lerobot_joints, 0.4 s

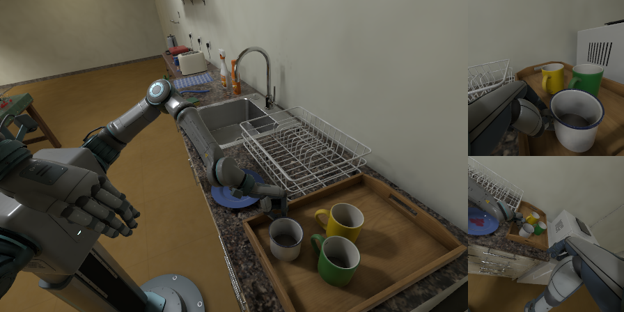R joints 156 59 83 123 74 117 -157, 354 -133 313, 0 1 -100, 100 4 0, 93, tips 15 -10 122, 21 103 119, 4 105 123, -13 105 119, -28 101 98. L joints 124 29 46 98 -114 -44 139, 674 50 60, 32 -43 -84, -91 -39 -14, 0, tips 14 -43 121, 18 -51 120, 7 -33 70, -8 -29 64, -16 -31 56. Torso joints 764. Camera 633 -332 593, -15 78 -61, 99 11 -11
{"right_j1.pos": 155.8, "right_j2.pos": 59.2, "right_j3.pos": 82.7, "right_j4.pos": 122.9, "right_j5.pos": 73.6, "right_j6.pos": 117.2, "right_j7.pos": -156.8, "right_grip.pos": 100, "right_thumb_x.pos": 14.8, "right_thumb_y.pos": -9.7, "right_thumb_z.pos": 122.0, "right_index_x.pos": 21.3, "right_index_y.pos": 103.4, "right_index_z.pos": 119.1, "right_middle_x.pos": 3.9, "right_middle_y.pos": 105.1, "right_middle_z.pos": 122.9, "right_ring_x.pos": -12.5, "right_ring_y.pos": 105.4, "right_ring_z.pos": 119.5, "right_little_x.pos": -28.4, "right_little_y.pos": 101.5, "right_little_z.pos": 98.4, "left_j1.pos": 124.0, "left_j2.pos": 28.5, "left_j3.pos": 46.3, "left_j4.pos": 98.3, "left_j5.pos": -114.2, "left_j6.pos": -44.2, "left_j7.pos": 139.4, "left_grip.pos": 0, "left_thumb_x.pos": 14.1, "left_thumb_y.pos": -43.1, "left_thumb_z.pos": 120.6, "left_index_x.pos": 17.6, "left_index_y.pos": -50.6, "left_index_z.pos": 119.5, "left_middle_x.pos": 6.8, "left_middle_y.pos": -32.5, "left_middle_z.pos": 69.9, "left_ring_x.pos": -7.5, "left_ring_y.pos": -28.9, "left_ring_z.pos": 64.0, "left_little_x.pos": -16.4, "left_little_y.pos": -31.5, "left_little_z.pos": 55.9, "t1.pos": 763.7}

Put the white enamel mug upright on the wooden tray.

{"right_j1.pos": 155.8, "right_j2.pos": 59.1, "right_j3.pos": 82.7, "right_j4.pos": 122.9, "right_j5.pos": 73.6, "right_j6.pos": 117.2, "right_j7.pos": -156.8, "right_grip.pos": 100, "right_thumb_x.pos": 14.8, "right_thumb_y.pos": -9.7, "right_thumb_z.pos": 122.0, "right_index_x.pos": 21.3, "right_index_y.pos": 103.4, "right_index_z.pos": 119.1, "right_middle_x.pos": 3.9, "right_middle_y.pos": 105.1, "right_middle_z.pos": 122.9, "right_ring_x.pos": -12.6, "right_ring_y.pos": 105.3, "right_ring_z.pos": 119.5, "right_little_x.pos": -28.4, "right_little_y.pos": 101.5, "right_little_z.pos": 98.4, "left_j1.pos": 124.1, "left_j2.pos": 29.0, "left_j3.pos": 46.1, "left_j4.pos": 98.4, "left_j5.pos": -114.4, "left_j6.pos": -44.0, "left_j7.pos": 139.1, "left_grip.pos": 0, "left_thumb_x.pos": 14.4, "left_thumb_y.pos": -40.9, "left_thumb_z.pos": 120.6, "left_index_x.pos": 17.6, "left_index_y.pos": -53.0, "left_index_z.pos": 120.2, "left_middle_x.pos": 6.8, "left_middle_y.pos": -32.3, "left_middle_z.pos": 69.9, "left_ring_x.pos": -7.5, "left_ring_y.pos": -28.9, "left_ring_z.pos": 64.0, "left_little_x.pos": -16.2, "left_little_y.pos": -31.2, "left_little_z.pos": 57.1, "t1.pos": 763.7}
